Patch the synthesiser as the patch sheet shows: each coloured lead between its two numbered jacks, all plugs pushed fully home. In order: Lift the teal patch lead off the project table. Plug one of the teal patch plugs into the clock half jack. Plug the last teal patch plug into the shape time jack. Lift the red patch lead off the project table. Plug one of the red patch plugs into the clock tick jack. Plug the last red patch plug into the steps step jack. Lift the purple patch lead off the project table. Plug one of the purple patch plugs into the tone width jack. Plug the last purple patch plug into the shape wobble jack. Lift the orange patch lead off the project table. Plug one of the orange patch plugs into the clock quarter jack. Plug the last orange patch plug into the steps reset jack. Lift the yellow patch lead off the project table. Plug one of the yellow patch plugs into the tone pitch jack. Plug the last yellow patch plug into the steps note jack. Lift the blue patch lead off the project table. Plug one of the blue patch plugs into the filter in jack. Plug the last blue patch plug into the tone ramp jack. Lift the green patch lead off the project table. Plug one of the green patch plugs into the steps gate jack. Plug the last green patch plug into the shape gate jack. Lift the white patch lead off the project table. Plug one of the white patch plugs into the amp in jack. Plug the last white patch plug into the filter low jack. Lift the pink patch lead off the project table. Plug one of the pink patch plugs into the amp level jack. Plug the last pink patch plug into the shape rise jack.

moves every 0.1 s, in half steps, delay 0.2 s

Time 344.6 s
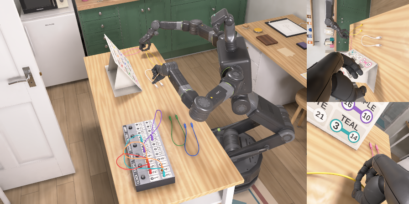C539 R463789766501600493402500479000t518539606i519552608m507545562r490543556l478542551e562744762 L483755614437577512482500402024t515473625i523433625m506434625r490460566l479461559e541733517

R537416457501500506500
R536412462501500506500
R529410469501500506500
R521406475501500506500
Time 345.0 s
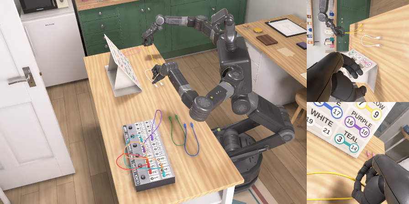C539 R470774759496600494402495480000t518539606i519552608m507545562r490543556l478542551e572738767 L484755614437577512482500402024t515473625i523433625m506434625r490460566l479461559e541733517

R516404482503500506500
R513402486503500506500 L502502498
R511402489501498506500e489466493
R511400489501498508500e491464493 L502504498
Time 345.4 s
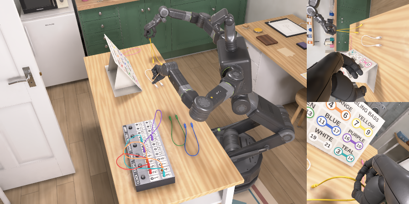C539 R475755755491600495402491480000t518539606i519552608m507545562r490543556l478542551e576734768 L483755614437577512482500402024t515473625i523433625m506434625r490460566l479461559e541733517

R511400489501500508500e489464489
R512404483501502506500e486466487
R516420462502504504500e486464487
R519438437502504502500
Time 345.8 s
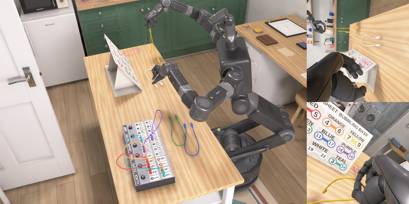C539 R476734753486599496403486479000t518539606i519552608m507545562r490543556l478542551e574727767 L483755614437577512482500402024t515473625i523433625m506434625r490460566l479461559e541733517

R523466417502506498500
R524486407500508496500
R525500399500508496500
R525500401500508496500 L502502500
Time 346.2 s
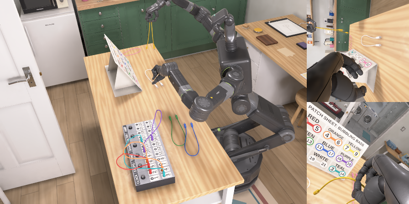C539 R480720742485599497403484482000t518539606i519552608m507545562r490543556l478542551e572722765 L483755614437577512482500402024t515473625i523433625m506434625r490460566l479461559e541733517

R525500401500508496500e482472484
R525500399499508494500
R525500401499508494500
R525502401501508494500
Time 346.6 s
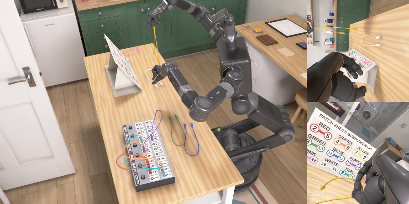C539 R485720721487599498402487488000t518539606i519552608m507545562r490543556l478542551e570718763 L483755614437577512482500402024t515473625i523433625m506434625r490460566l479461559e541733517

R523500403502510496500
R523500403500508496500e463460460
R525500403499508494500e465456456
R525500403499508494500 L504502500
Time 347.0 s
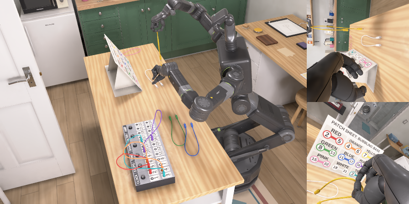C539 R490720701491600500401491495000t518539606i519552608m507545562r490543556l478542551e563712757 L483755614437577512482500402024t515473625i523433625m506434625r490460566l479461559e541733517

R525500401499508494500t503521485
R525500401500508496500
R525500403500508496500
R525502403500508496500e468454427 L502502500
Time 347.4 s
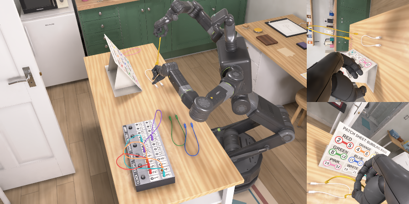C539 R496720681495600500400495501000t518539606i519552608m507545562r490543556l478542551e555704747 L484755614437577512482500402024t515473625i523433625m506434625r490460566l479461559e541733517

R525502405499510494500
R524500409500508496500
R520500425500506496500
R514500448500504498500
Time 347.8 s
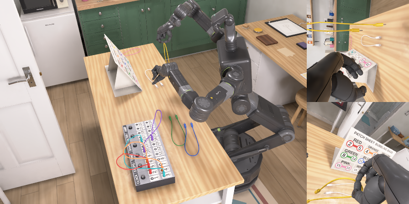C539 R501720660498600500400498507000t518539606i519552608m507545562r490543556l478542551e549695732 L484755614437577512482500402024t515473625i523433625m506434625r490460566l479461559e541733517

R509502475
hold
hold
hold
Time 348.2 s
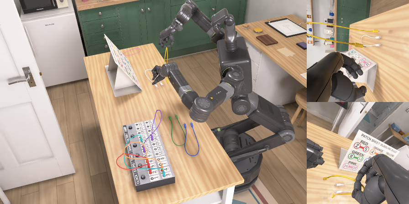C539 R504720648500600501401500511000t518539606i519552608m507545562r490543556l478542551e545691721 L484756613437577512482501402024t515473625i523433625m506434625r490460566l479461559e541733517

hold
hold
L502502502
R503502506 L502502504
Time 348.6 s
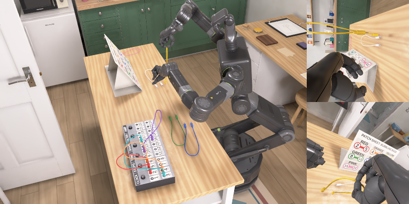C539 R504720648500600500401500511000t518539606i519552608m507545562r490543556l478542551e545691721 L484756614437577512482500402024t515473625i523433625m506434625r490460566l479461559e541733517

hold
hold
hold
L502500502
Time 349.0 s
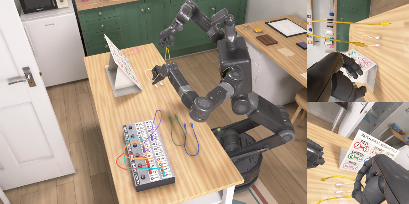C539 R504720649500600500401500511000t518539606i519552608m507545562r490543556l478542551e545691722 L484756614437577512482501402024t515473625i523433625m506434625r490460566l479461559e541733517

hold
hold
hold
hold
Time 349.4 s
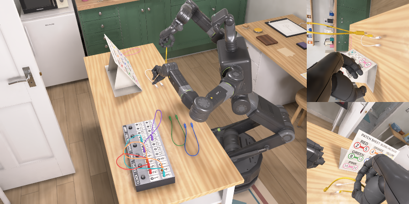C539 R504720649500600500401500511000t518539606i519552608m507545562r490543556l478542551e545691722 L484756614437577512482501402024t515473625i523433625m506434625r490460566l479461559e541733517

hold
hold
B499504504
B497514513
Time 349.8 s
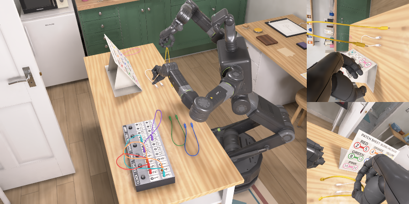C539 R504720649500600500401500511000t518539606i519552608m507545562r490543556l478542551e545691722 L484756614437577512482501402024t515473625i523433625m506434625r490460566l479461559e541733517

B495527527
B492540539
B489550548
B487555553
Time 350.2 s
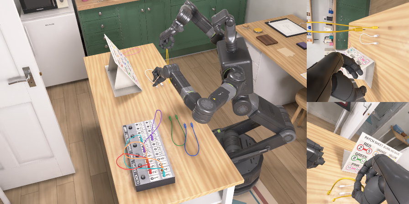C539 R504720641500600499400500507000t518539606i519552608m507545562r490543556l478542551e543691714 L485755605437577509485500401024t515473625i523433625m506434625r490460566l479461559e546733509

B487555554
R504500508500502500500 B488552551
B490546545
B493535535
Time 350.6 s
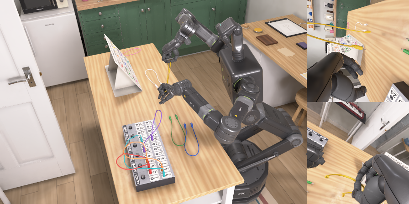C539 R508720600500600501400500492000t518540606i519552608m507545562r490543556l478542551e535691680 L495756562436577500500501400024t515473625i523433625m506434625r490460566l479461559e569733478

B495522522
B498511511
B501509509
B503518518
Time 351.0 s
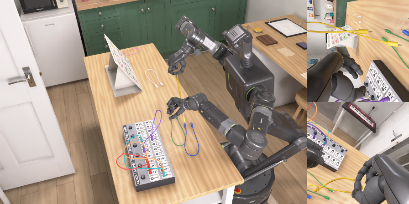C539 R515720573500600501402500482000t518540606i519552608m507545562r490543556l478542551e533691656 L505756534436577494511501401024t515473625i523433625m506434625r490460566l479461559e587733459

B503533532
B504545543
B504553551
R505500495 B504557555
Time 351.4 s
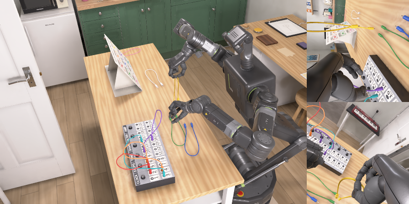C539 R516720559500600500403500475000t518540606i519552608m507545562r490543556l478542551e529691634 L510755519437577488518500402024t515473625i523433625m506434625r490460566l479461559e601733444

B504555554
B504551550
B504544543
B503534533
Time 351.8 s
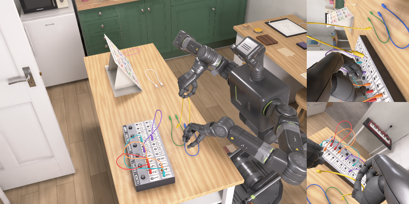C539 R526720521500600501407500462000t518540606i519552608m507545562r490543556l478542551e527691606 L525756481439577481531501405024t515473625i523433625m506434625r490460566l479461559e621733424

B502521521
hold
hold
hold
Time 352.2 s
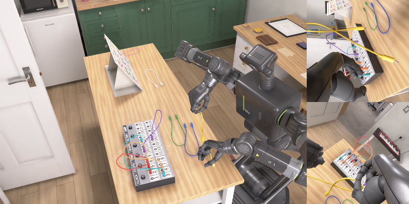C539 R536720497499600501412500453000t518540606i519552608m507545562r490543556l478542551e528691582 L539756457441577475541501409024t515473625i523433625m506434625r490460566l479461559e640733410

hold
hold
hold
hold
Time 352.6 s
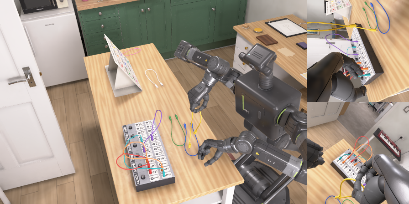C539 R535720499500600500412500453000t518540606i519552608m507545562r490543556l478542551e528691581 L538755458441577474541500409024t515473625i523433625m506434625r490460566l479461559e640733410

hold
hold
hold
hold
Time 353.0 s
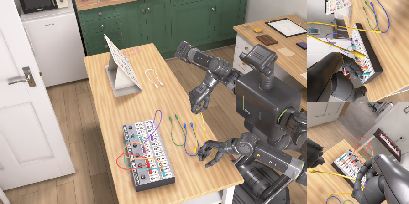C539 R536720498500600500412500453000t518540606i519552608m507545562r490543556l478542551e528691581 L538756457441577474541501409024t515473625i523433625m506434625r490460566l479461559e640733410

R502502501
hold
hold
hold
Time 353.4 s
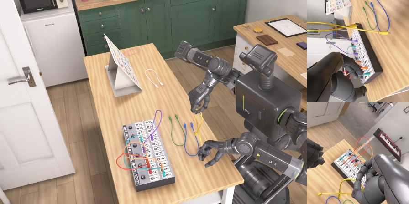C539 R536720498500600500412500453000t518540606i519552608m507545562r490543556l478542551e528691581 L538756457441577474541501409024t515473625i523433625m506434625r490460566l479461559e640733410

hold
hold
hold
hold
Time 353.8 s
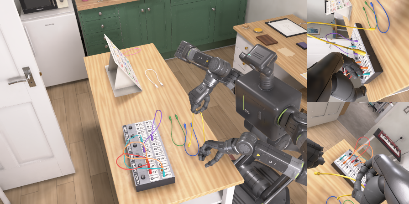C539 R536720498500600500412500453000t518540606i519552608m507545562r490543556l478542551e528691581 L538756457441577474541501409024t515473625i523433625m506434625r490460566l479461559e640733410

hold
hold
R482506495 L515510519499502502500
R462510487 L529518538498504504500
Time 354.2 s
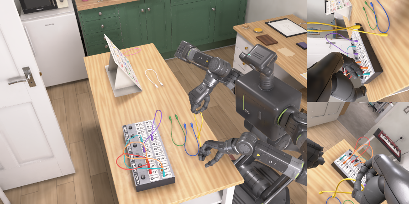C539 R536720498500600500412500453000t518540606i519552608m507545562r490543556l478542551e528691581 L538756457441577474541501409024t515473625i523433625m506434625r490460566l479461559e640733410

R442516476 L541528556498506504500
R431520472498498499500 L543534568497508505500
R427524470 L536542578499508506500
R434522474 L522544582499510506500
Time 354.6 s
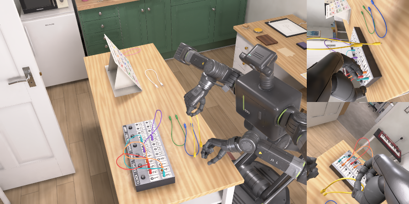C539 R529722494500600501412500453000t518540606i519552608m507545562r490543556l478542551e527694579 L543759464439575475539500408024t515473625i523433625m506434625r490460566l479461559e642734410

R458520485e495510493 L502546585497510505500
R482518495 L485544583496510507500
R496512503 L466542577498510508500e415518518
R501514503 L452542569499510506500
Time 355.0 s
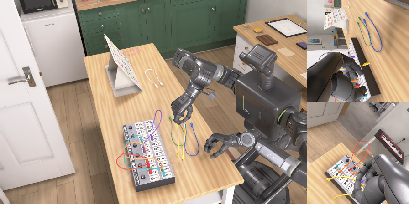C539 R516726488501600500412501452000t518540606i519552608m507545562r490543556l478542551e524699576 L547767480435572478533500405024t515473625i523433625m506434625r490460566l479461559e636737410

R499516502 L439538560499508506500
R499516502 L435534554499508506500
R501512503 L446526542
R501508503 L463516528498504504500
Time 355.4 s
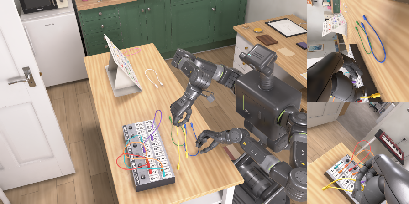C539 R515729488500600500412500452000t518540606i519552608m507545562r490543556l478542551e523700576 L537775494430569481526500404024t515473625i523433625m506434625r490460566l479461559e618742415

L482508513
hold
L502502501
hold
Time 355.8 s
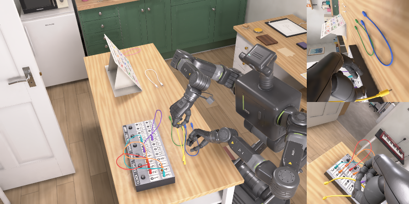C539 R515731488500600500412500452000t518540606i519552608m507545562r490543556l478542551e523701577 L528779500428567482523500403024t515473625i523433625m506434625r490460566l479461559e608746420

hold
hold
hold
hold
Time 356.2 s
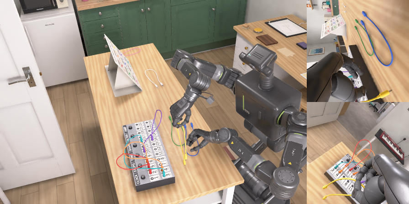C539 R515731488500600500412500452000t518540606i519552608m507545562r490543556l478542551e523701577 L528779500428567482523500403024t515473625i523433625m506434625r490460566l479461559e608746420

hold
hold
hold
hold
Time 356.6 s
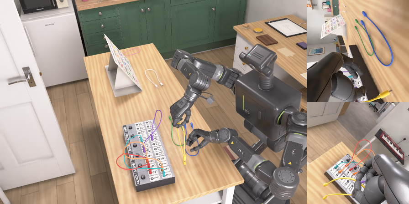C539 R515731488500600500412500452000t518540606i519552608m507545562r490543556l478542551e523701577 L528779500428567483523500403024t515473625i523433625m506434625r490460566l479461559e608746420

hold
hold
hold
hold
